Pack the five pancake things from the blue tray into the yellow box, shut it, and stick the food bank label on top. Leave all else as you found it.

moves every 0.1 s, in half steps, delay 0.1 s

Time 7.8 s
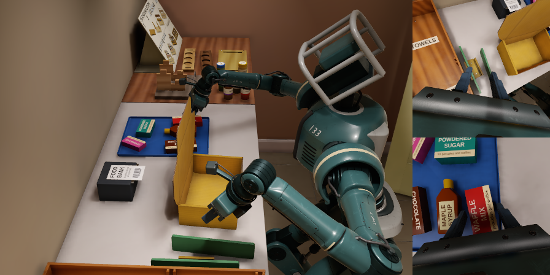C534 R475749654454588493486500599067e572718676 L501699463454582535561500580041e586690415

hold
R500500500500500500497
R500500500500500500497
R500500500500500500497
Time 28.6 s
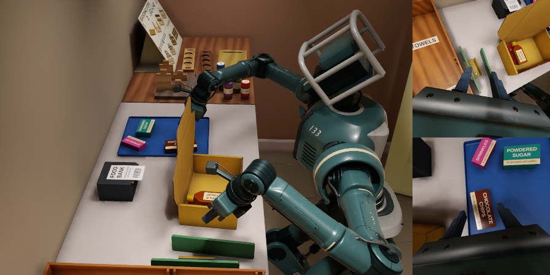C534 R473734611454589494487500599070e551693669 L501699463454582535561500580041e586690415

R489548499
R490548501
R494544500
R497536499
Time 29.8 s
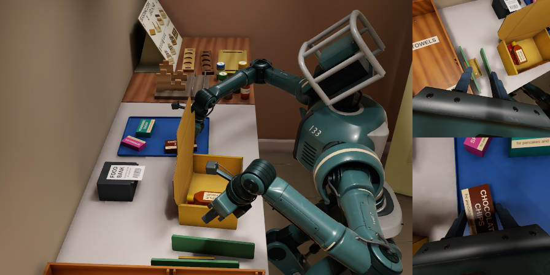C534 R471750611455589494487500599064e550699668 L501699463454582535561500580041e586690415

R500500500
R500500500500500500497
hold
R500500500500500500497
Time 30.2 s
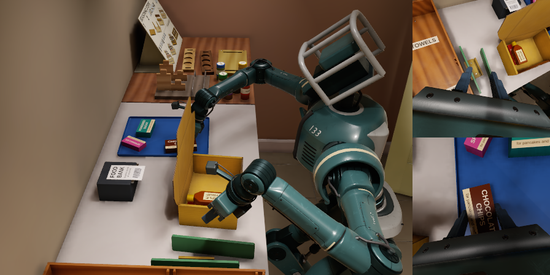C534 R471750611455589493486500599058e550699668 L501699463454582535561500580041e586690415

hold
R500500500500500500497
R500500500500500500497
R500500500500500500497
R500500500500500500497
R500500500500500500497
R500496500500500500497
R500472500500500500497
R502444499500500500497
R516434499500500500497
R533436498500502500497
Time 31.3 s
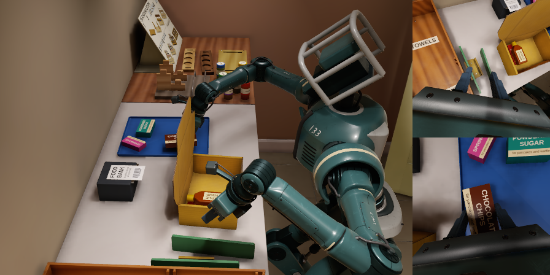C534 R472743611455589493487500599058e550697668 L501699463454582535561500580041e586690415

R560450498500504500497
R584466495500506500497
R598472493500508500497
R600474486500508500497
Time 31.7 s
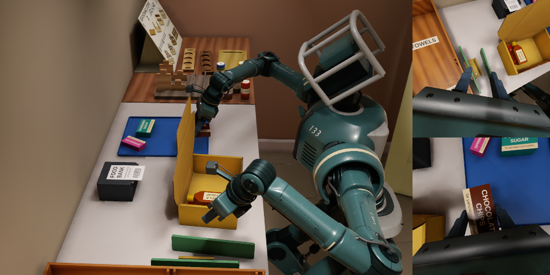C534 R487732610454589495490500600058e556693672 L501699463454582535561500580041e586690415

R592476467501510497497e510482505
R578480447501510496497e479474488
R552486423501510496497
R525490404499510498497
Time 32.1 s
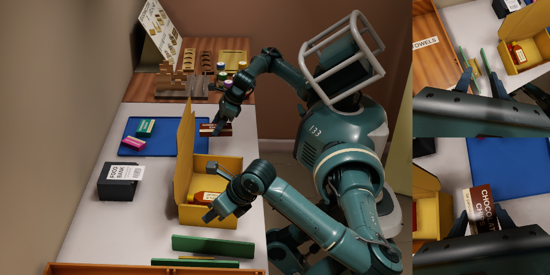C534 R506727602455589499497500600058e559689673 L501699463454582535561500580041e586690415

R503496394500508500497
R491498390498508501497
R485500392498508501500
R485500392500508500497
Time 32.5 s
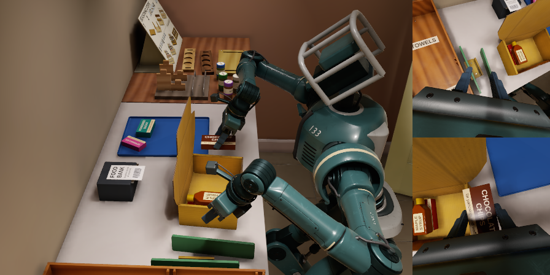C534 R506726579454589502504500600058e539685656 L501699463454582535560500580041e586689415

R486500395500508500500e443482392
R488500401498506501500
R491500423498504501500
R493500452500502500497
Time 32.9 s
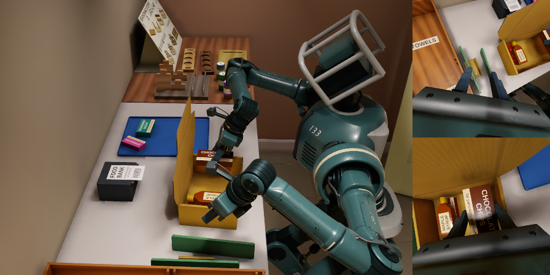C534 R503727557455589505510500599058e525682632 L501699462454582535560500580041e586689415

R497498478500500500497
R500498494498500501497
R500498500499500503497
R499500503501500502497
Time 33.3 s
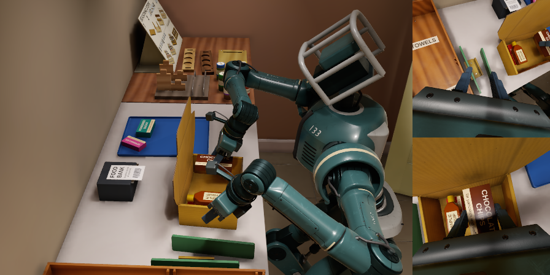C534 R503726552455589505511500599058e523681625 L501699463454582535561500580041e586690415

R498500501500500500497
R500498500
R500498500500500500497
R500500500500500500497
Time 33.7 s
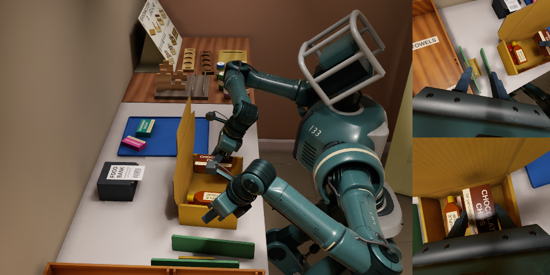C534 R502726552454589505511500599058e523681625 L501699463454582535561500580041e586690415

R500504500
R498524501500500500497
R494548502500500500497
R490568501500500500497
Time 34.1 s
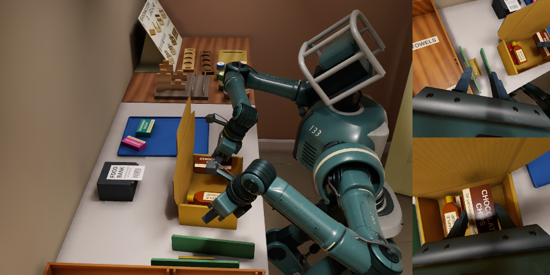C534 R502730552454589505511500599058e523683625 L501699463454582535561500580041e586690415

R490576501500500500497
R492572500500500500497
R494558500500500500497
R496542501500500500497
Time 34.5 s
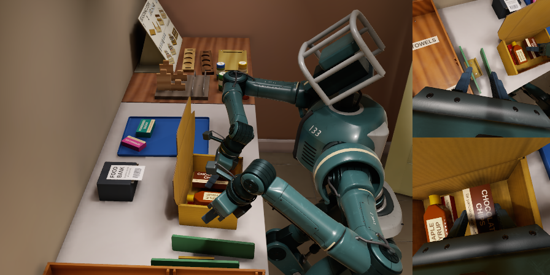C534 R500746552454589505511500599058e522691625 L501699463454582535561500580041e586690415

R498528501500500500513
R500512500
hold
hold
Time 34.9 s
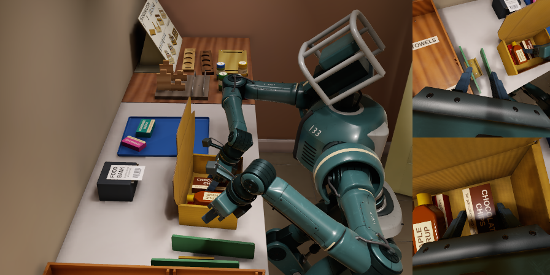C534 R500751552454589505511500599071e522695625 L501699463454582535561500580041e586690415

hold
R500500500
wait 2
R502472499
R506440500
R508418500e503450503
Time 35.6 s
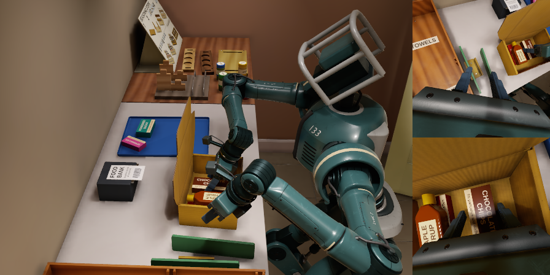C534 R500746552454589505511500599071e522694625 L501699463454582535561500580041e586690415

R507410502
R507420515
R506442534500500500539
R504470560
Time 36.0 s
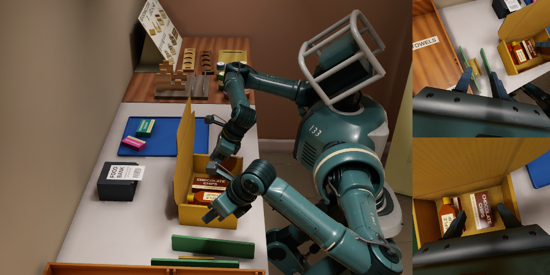C534 R502729555454589505511500599071e523684626 L501699462454582535561500580041e586690415

R501490584501500502500
R501498598
R501500604501500502500
R502500608501500502500
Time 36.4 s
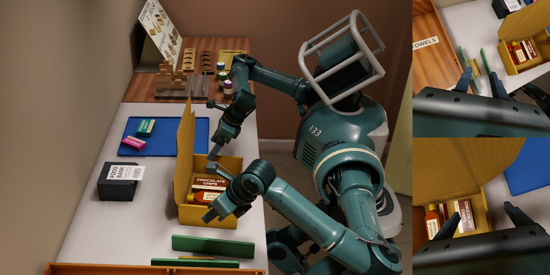C534 R502726574453588505511500599104e530683643 L501699463454582535561500580041e586690415

R500500609501500502500e578508595
R493500607501500502500
R482502604501500502500
R464504601501500504500
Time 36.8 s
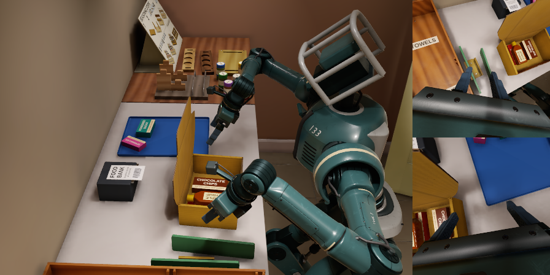C534 R501726597452588504510501599110e547686664 L501699463454582535561500580041e586690415

R449506591
R433506580
R419508569501500502500
R409510558501500504500
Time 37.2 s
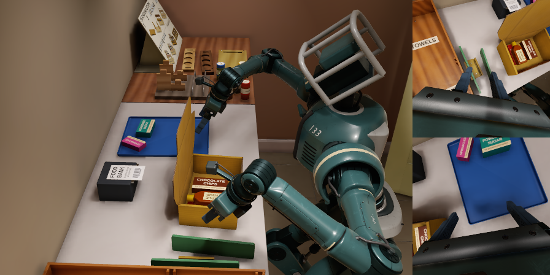C534 R488728616451587505510501599110e560690674 L501699463454582535561500580041e586690415

R404510549e474502485
R400508543501500504500e466498479
R400508543e463500476
R400510543501500504500
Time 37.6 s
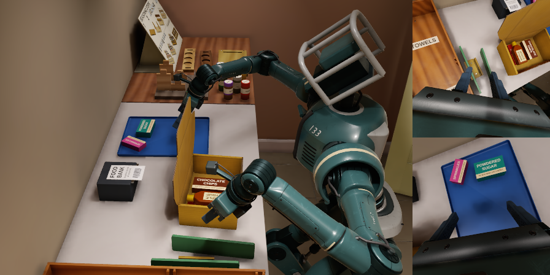C534 R467730628449586505510500599110e555691671 L501699463454582535561500580041e586690415

R402510543
R406510540
R409510539501500504500
R429506528
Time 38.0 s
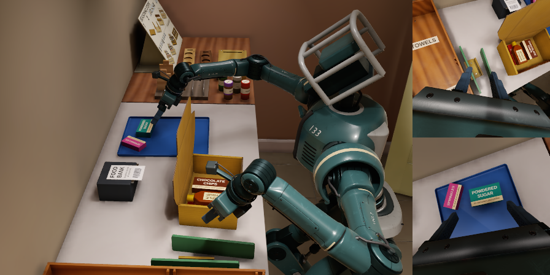C534 R446732638448585505510500600110e545693664 L501699463454582535561500580041e586690415

R455504516
R478500505
hold
hold
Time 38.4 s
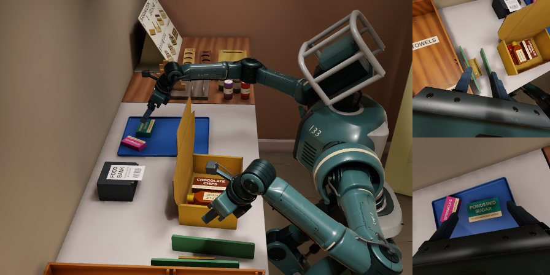C534 R437733641447585505510500600110e539693657 L501699463454582535561500580041e586690415

R499500498
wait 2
R500500500
hold
R500504500
R496520501
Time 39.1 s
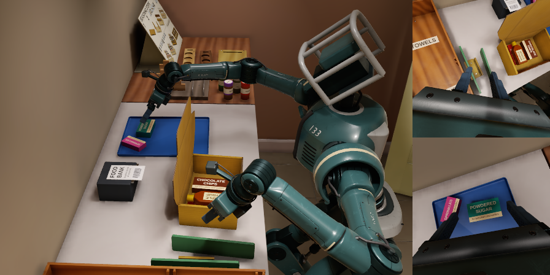C534 R437733641447585505510500600110e539693657 L501699463454582535561500580041e586690415

R490536503
R489546504
R493548504
R496542501
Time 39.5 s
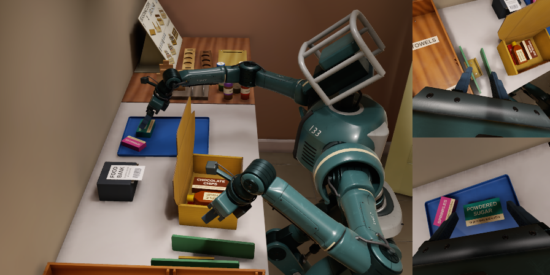C534 R435741642447585505510500599110e538696656 L501699463454582535561500580041e586690415

R498536501
R500528500
R500522500
R500512500
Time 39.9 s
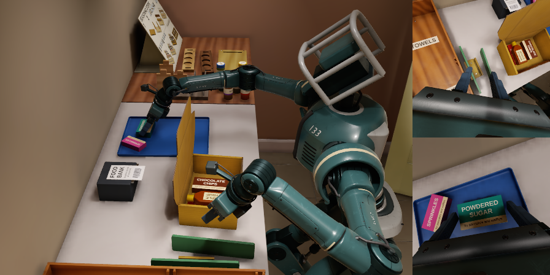C534 R435749642447585505510500600110e538700656 L501699463454582535561500580041e586690415

hold
hold
R500500500500500500497
hold
R500500500500500500497
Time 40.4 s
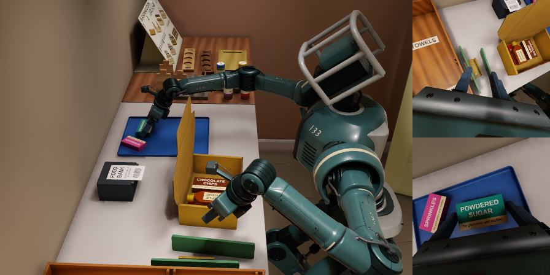C534 R435750642447585505510500600107e538701656 L501699463454582535561500580041e586690415

R500500500500500500497
hold
R500500500500500500497
hold
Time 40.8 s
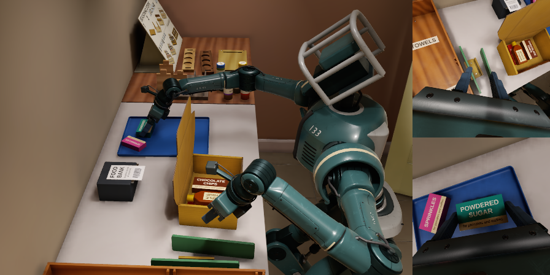C534 R435750642447585505510500600101e538701656 L501699463454582535561500580041e586690415

R500500500500500500497
hold
R500500500500500500497
hold
R500500500500500500497
R500500500500500500497
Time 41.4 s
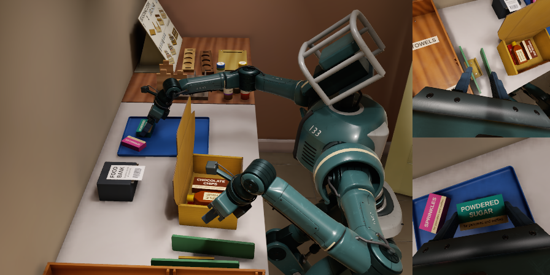C534 R435750642447585505510500600097e538701656 L501699463454582535561500580041e586690415

R500500500500500500497
R500500500500500500497
R500500500500500500497
R500500500500500500497
R500500500500500500497
R500500500500500500497
R500496500500500500497
R500472500500500500497
R502446499500500500497
R513436496500500500497
R531442492500500500497
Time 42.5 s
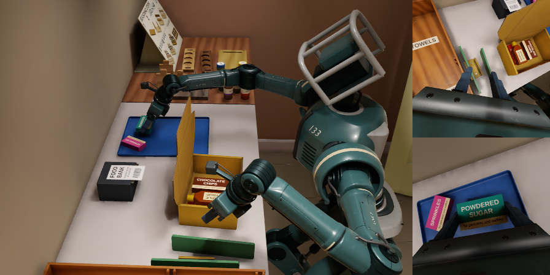C534 R435744642447585505510500600097e538698656 L501699463454582535561500580041e586690415

R557458487500500500497
R580474481500500500497e554484552
R595482477500500500497e563484554
R603486474498500501497
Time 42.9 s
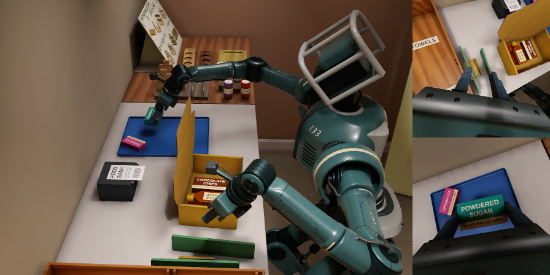C534 R447734639447584506510500599097e546694664 L501699463454582535561500580041e586690415

R606488476499500498497
R606484476499500498497
R605484474499500498497
R604486472499500498497
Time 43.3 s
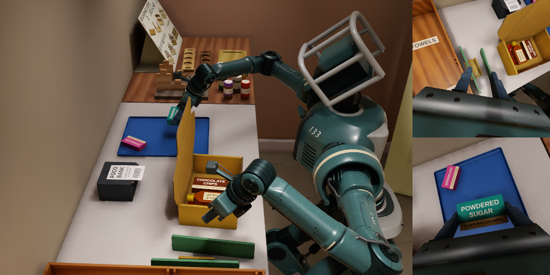C534 R470731634446584506510500599097e561693674 L501699463454582535561500580041e586689415

R602488464499500498497
R597488453499500498497
R583490437499500496497e504484501
R569492418499500496497
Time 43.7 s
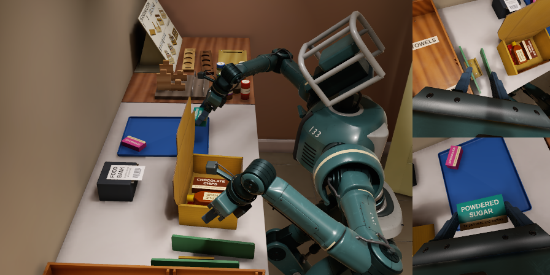C534 R492728626447584506510500599097e571692679 L501699463454582535561500580041e586689415

R546494404499500496497
R526498396500500494497
R510498390499500498497
R501500389501500502497
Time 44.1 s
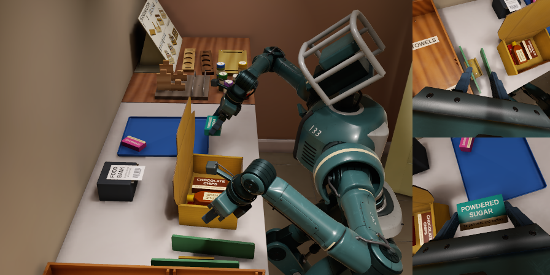C534 R503726606449586506511499599097e558688673 L501699463454582535561500580041e586690415

R499500389499500503497e406478412
R497500390499500503500
R498498392
R500500391
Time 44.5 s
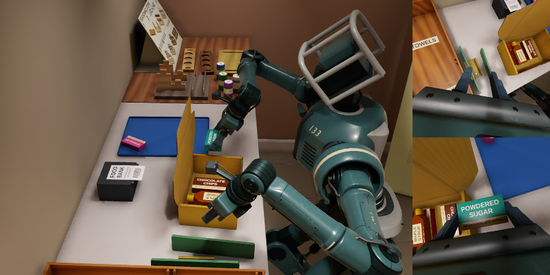C534 R503726582447585506511500599097e537684654 L501699463454582535560500580041e586689415

R498500394
R498500400
R500500425
R502500451
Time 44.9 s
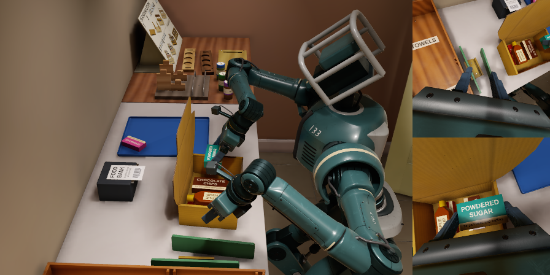C534 R503726559447585506511500599097e525682630 L501699463454582535560500580041e586689415

R499500477
R500500494
hold
hold
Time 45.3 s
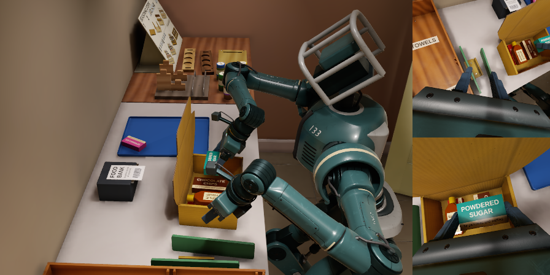C534 R503726552447585506511500599097e523682624 L501699463454582535561500580041e586690415

hold
R496518501
R492540502
R488556502
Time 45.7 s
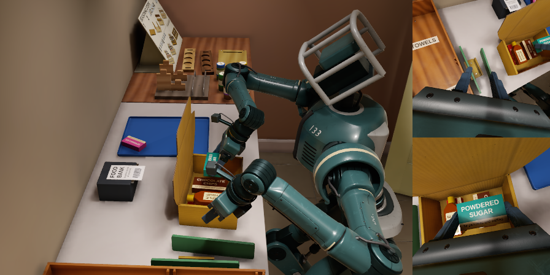C534 R503729552447585506511500599097e523683624 L501699463454582535561500580041e586690415

R488560502e497528505
R490554501e498524501
R492542502e499520503
R496530501e499512498
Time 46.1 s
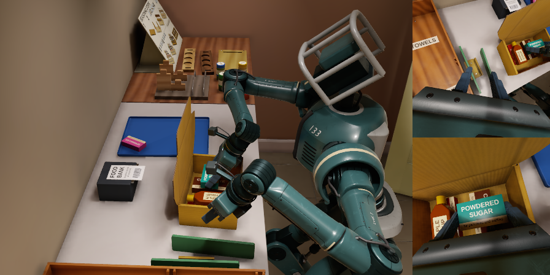C534 R501741552447585506511500599097e522689624 L501699463454582535561500580041e586690415

R500520500500500500513
R500510500
hold
R500500500
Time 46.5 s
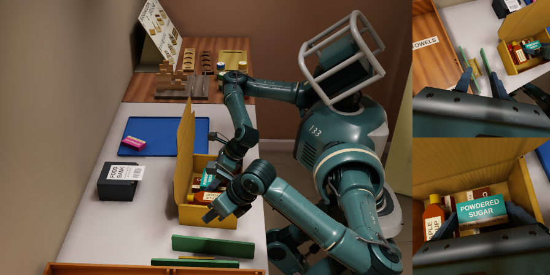C534 R500745552447585506511500599110e522691624 L501699463454582535561500580041e586690415

hold
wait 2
R504472499
R506442500
R508428504
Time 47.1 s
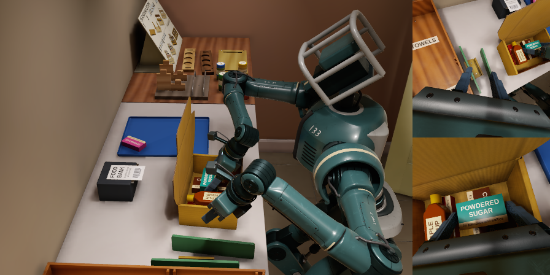C534 R500742552447585506511500599110e522690624 L501699463454582535561500580041e586690415

R508428512500502500500
R508446533500504500500
R505468555500504500460
R502486581500506500460
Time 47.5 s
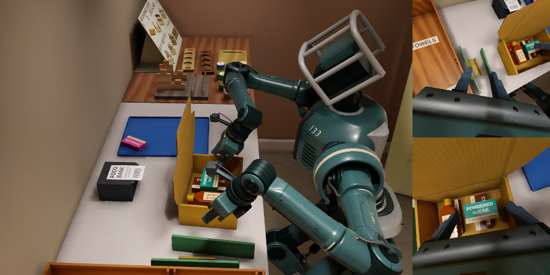C534 R502728556447584506512500599110e524683628 L501699462454582535561500580041e586690415

R504496599500508500460
R504500608500510500461
R502502608500510500500e561504594
R502502608501510497500
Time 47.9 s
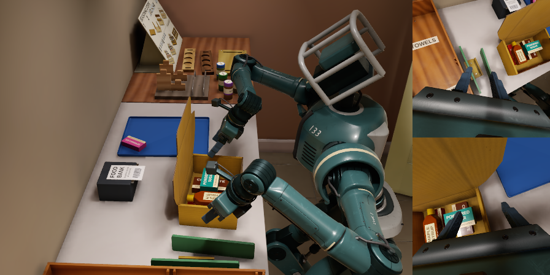C534 R503726576447584509518501598083e532684647 L501699463454582535561500580041e586690415

R504500608501510497500
R502500608501510497500
R500500609501510497500
R486502603500510500500
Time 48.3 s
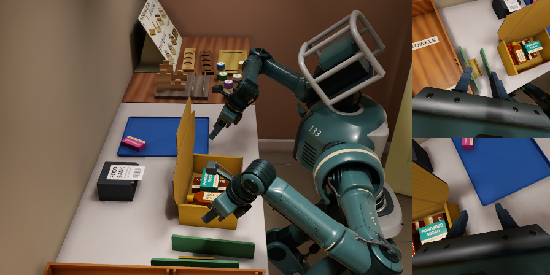C534 R503726600449585513525500597062e549687666 L501699463454582535561500580041e586690415

R468504594501510504500
R445504573501510504500e530508516
R425506548501512502500e492500496
R408510522500512500500e457500476
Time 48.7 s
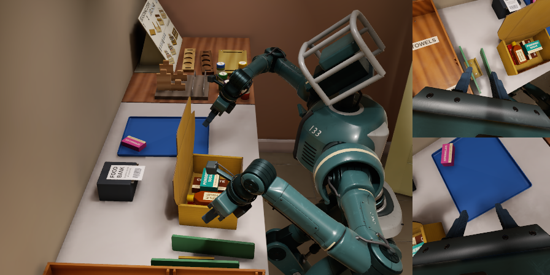C534 R496727620449585517532500595062e563690675 L501699463454582535561500580041e586690415

R398510502500510500500e435498459
R394510489501508502500
R394508483501508502500
R395508480500510500500
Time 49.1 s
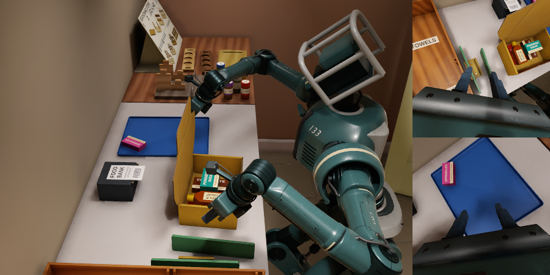C534 R475729623451585521540500592062e551690668 L501699463454582535561500580041e586690415

R395508480501510502500
R395510478501508502500
R395510478501508502500
R395508480501508502500
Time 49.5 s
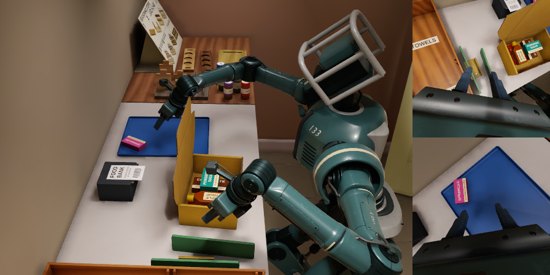C534 R452731619453585525546500589062e536691653 L501699463454582535560500580041e586690415

R404508482501508502500
R428506483501506502500
R454502487
R476500491499502503500
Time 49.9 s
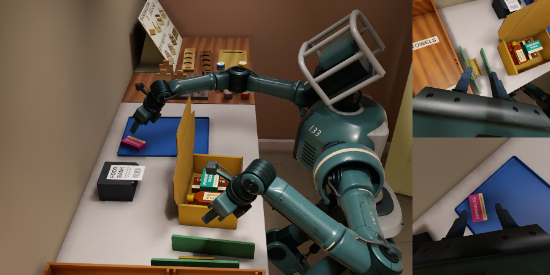C534 R432733616454585528551499586062e525691634 L501699462454582535560500580041e586690415

R492500494
hold
hold
hold
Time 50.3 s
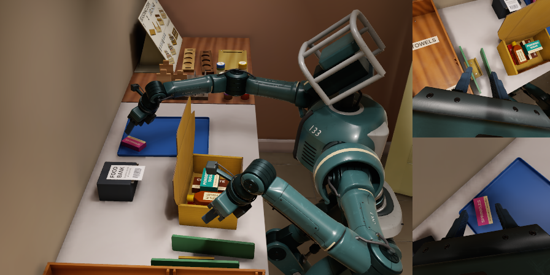C534 R429733615454584528552500585062e523692629 L501699463454582535561500580041e586690415

R494518502500500500497
R489538504500500500497
R489550504500500500496
R490548503
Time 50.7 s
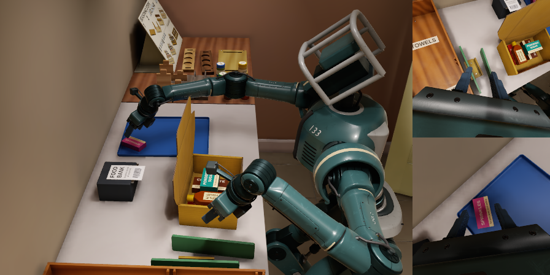C534 R427739616454584528552500585056e523694628 L501699463454582535561500580041e586690415

R494544502
R496536501
R498530501
R500522500
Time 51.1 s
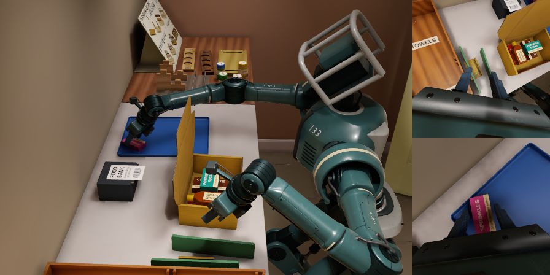C534 R426748616454584527552500586056e522698626 L501699463454582535561500580041e586690415

R500512500
R500504500
hold
R500500500500498500497
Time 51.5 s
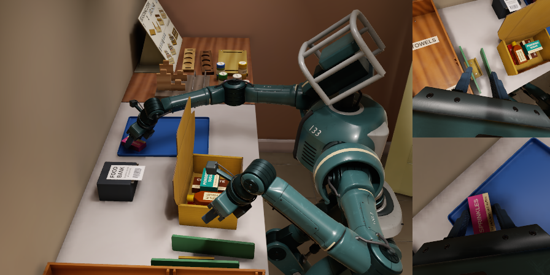C534 R426750616454584528552500586056e522700626 L501699463454582535561500580041e586690415

R500500500500500500497
R500500500500500500497
hold
R500500500500500500497
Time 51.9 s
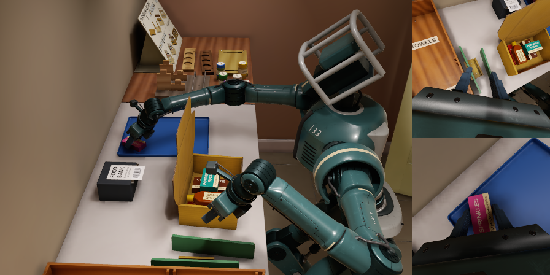C534 R426750616454584527551500586050e523700626 L501699463454582535561500580041e586690415

hold
R500500500500500500497
hold
R500500500500500500497
